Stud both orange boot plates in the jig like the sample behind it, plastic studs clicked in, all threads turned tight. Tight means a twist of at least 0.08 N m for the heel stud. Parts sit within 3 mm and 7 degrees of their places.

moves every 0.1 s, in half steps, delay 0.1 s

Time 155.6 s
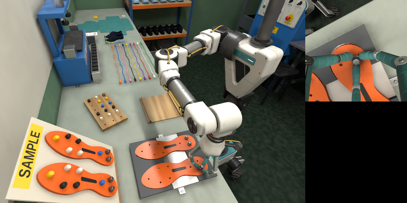C543 R554665329500600499426500432013t500487699i511506700m488507699e520595412

R502498499500646500500i482491492
R502498499500648500500m516490493
R502498499500648500500
R503498501500648500500
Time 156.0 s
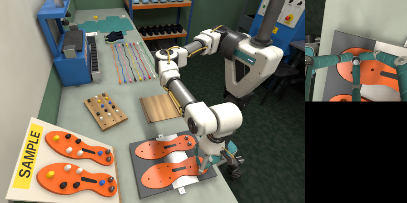C543 R554665329500600499401500513012t500487699i511506699m489507699e520595412

R503498501500646500500
R503498501500646500500
R503498501500646500500
R503500501500646500500e502512496
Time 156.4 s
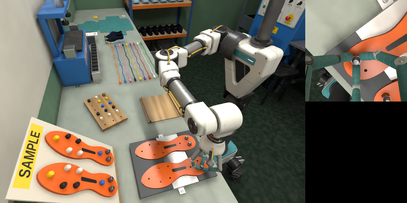C543 R554665329500600500446500584012t500487699i511506699m489507699e521596412

R503498501500646500500
R503500501500648500500i482492493
R502498499500648500500
R502498499502648499500
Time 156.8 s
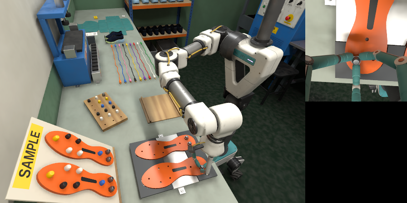C543 R554665329500600500530500595012t500487699i511506699m489507699e521597412

R502498499502646499500
R502498499500646500500
R502498499501646502500
R503498501501648502500
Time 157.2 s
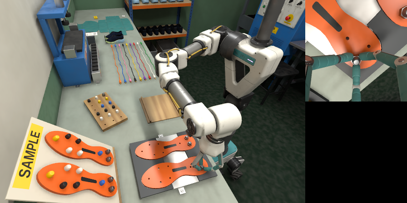C543 R554665329501600500593499538012t500488698i511506699m489507699e521598412

R504498499500648500500e502514499
R504500499500646500500
R502500499500638500500
R502498499500598500500
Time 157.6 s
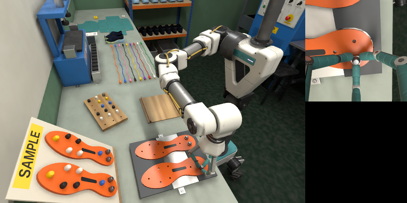C543 R554665330501600500588499453012t500487698i511506699m489507699e521600412

R502498499500552500500
Rt500510497i483493494m515491494
Rt500509497i485494494m513492494
Rt500507498i486495495m511493495
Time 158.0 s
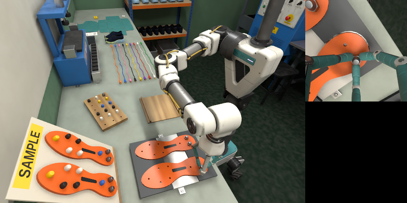C543 R554665329501600500560499420012t500487699i511506699m489507699e521600412

Rt500506499i490496497m509495497
Rt500502499i496499499m503498499
Rt500500499i501500500m500501500
Rt500499500i501501500m499501500
Rt500498500i501501500m499501500
Rt500498500i501501500m498501500
hold
Ri502501500
hold
Rt500499500
R503498501500496500500m499500500
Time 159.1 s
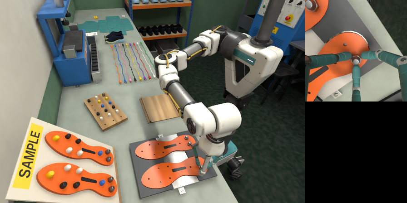C543 R554665329501600500560499420021t500484699i515509700m485509699e521600412

R503498501500474500500t500499500
R502498499500444500500t500499500
R502498499500408500500t500499500
R502498499500382500500t500500501
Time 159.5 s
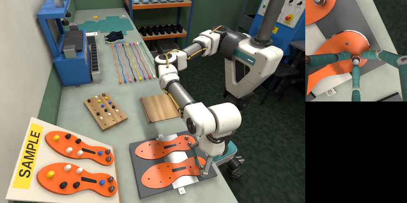C543 R554665329501600500575499434022t500482699i515509700m484509699e521600412

R503498501500368500500
R503498501498362501500
R503498501498362501500
R503500501500360500500
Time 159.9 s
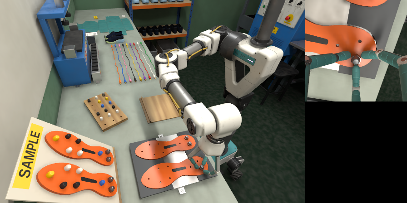C543 R554665329501600500600499505022t500482700i515509700m484509699e521599412

R502500499500360500500
R502500499500360500500
R502498499498362501500
R503498501498362501500
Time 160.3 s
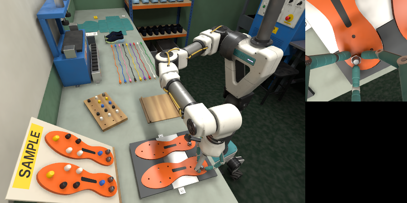C543 R554665329500600501563499577022t500482700i515509700m484509699e521597412

R503498501500360500500
R503498501500360500500
R503498501500360500500
R503498501500362500500
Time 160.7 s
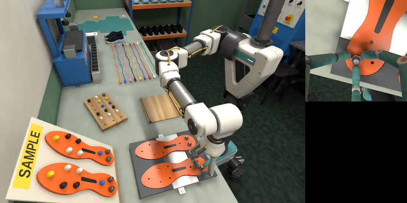C543 R554665329500600500486500599022t500482700i515509700m484509699e521596412

R503498501500360500500
R502498499500360500500
R502498499500360500500
R502498499500362500500
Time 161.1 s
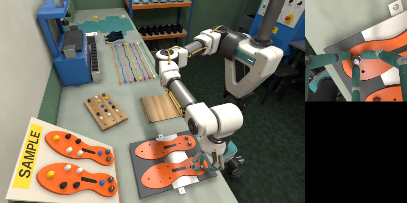C543 R554665329500600500417499556022t500482700i515509700m484509699e521595412

R503498501500362500500
R503498501500360500500
R501498502500360500500e498508504
R501498502500360500500
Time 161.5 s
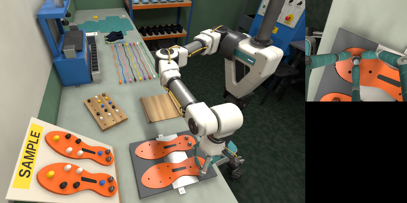C543 R554665329499600500403499477022t500482700i515509700m484509699e521594412

R503498501500360500500
R502498499500368500500
R502498499500408500500
R502498499500452500500
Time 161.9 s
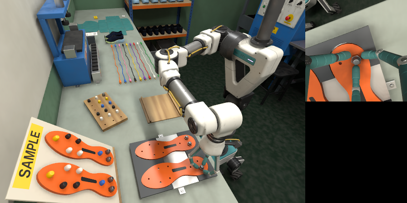C543 R554665329500600499450499414022t500482700i515509700m484509699e520595412

hold
hold
hold
Rt500503500i497498500m502499500
Rt500506500i495497500m504498500
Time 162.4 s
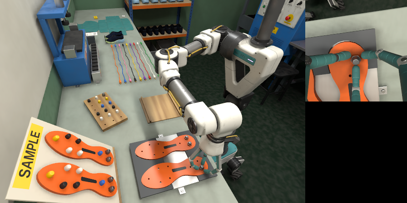C543 R554665329500600499461499408022t500482700i515509700m484509699e520595412

Ri495497500m504498500
Rt500501499i498499499m504498500
Rt500504499i495497498m503498499
Rt500509497i489493495m509495496
Rt500514495i483490493m515491493
Rt500515494i481489492m517490493
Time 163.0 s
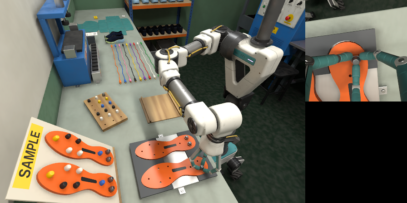C543 R554665329500600499461499408013t500487699i511506700m488507699e520595412

hold
Rt500514495
R502498499500508500500
R502498499500548500500
R502498499500594500500
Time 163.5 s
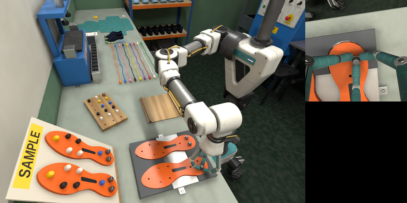C543 R554665329500600499460499408012t500488699i511506699m489507699e520595412

R503498501500628500500
R503498501500642500500
R503498501500646500500
R502498499500646500500
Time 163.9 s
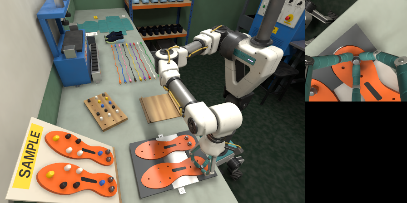C543 R554665329500600499413500450012t500488699i511506700m489507699e520595412

R502498499500646500500
R502498499500646500500
R503498501500646500500
R503500501500646500500
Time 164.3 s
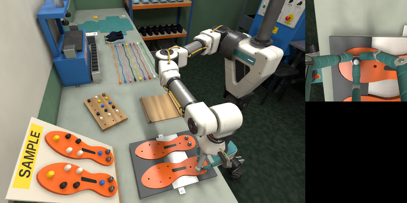C543 R554665329500600500406500535012t500488699i511506699m489507699e521595412

R503500501500646500500e501512497
R503498501500646500500
R502498499500646500500
R503498501500646500500t500513496m516489493
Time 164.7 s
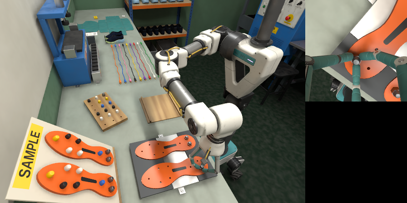C543 R554665329500600500466500594012t500488699i511506699m489507699e521596412

R503498501501646502500
R503498501500646500500
R502498499500646500500
R502498499500648500500
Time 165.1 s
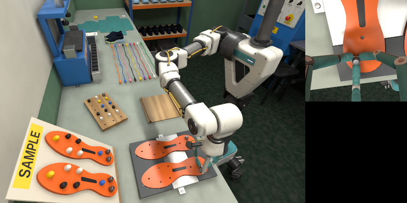C543 R554665329500600500550500587012t500488699i511506699m489507699e521597412

R502498499500648500500
R502498499500646500500e502514499
R502498499500646500500
R502500499500646500500
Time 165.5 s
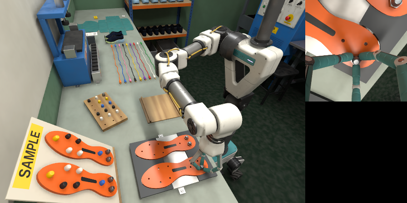C543 R554665329500600500599500517012t500488699i511506700m489507699e521598412

R503500501500646500500
R503498501500638500500
R502498499500598500500
hold
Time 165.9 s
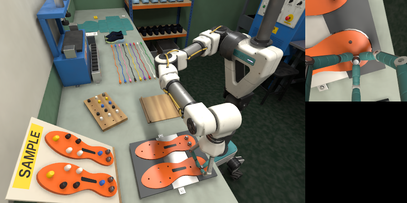C543 R554665329500600500577499437012t500487699i511506699m489507699e521600412

hold
R502498499500504500500
hold
hold
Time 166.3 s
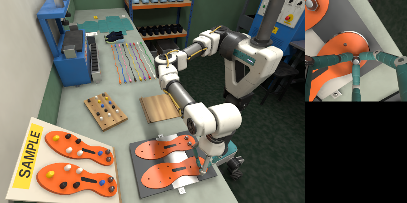C543 R554665329501600500561499421012t500487699i511506700m489507699e521600412

Rt500510497i486493495m512492495
Rt500503499i495497498m504497498
Rt500499500i501500500m499500500
Rt500499500i501501500m499501500
Rt500499500i501501500m499501500
Rt500498500i501501500m498501500
Rt500497500i502501500m498501500
Rt500498500m499500500
Ri502501500m499500500
hold
